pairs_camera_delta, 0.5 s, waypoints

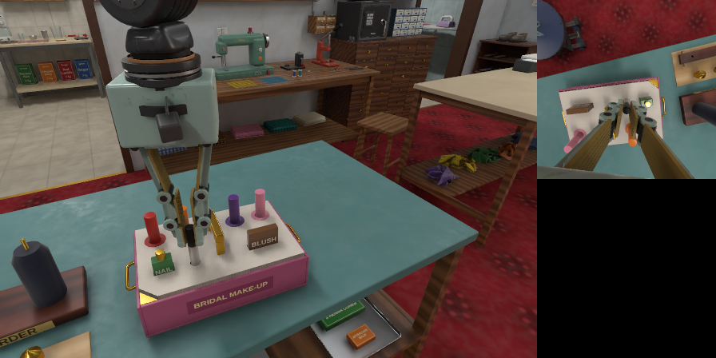R -125 80 507, 0 86 51, -99 6 -10, 14. Camera 478, 0 -86 -50

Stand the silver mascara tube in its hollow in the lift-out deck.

position x=+0 y=+0 z=+0 rotation rx=+0.0 ry=-0.1 rz=+0.1 grip=+15
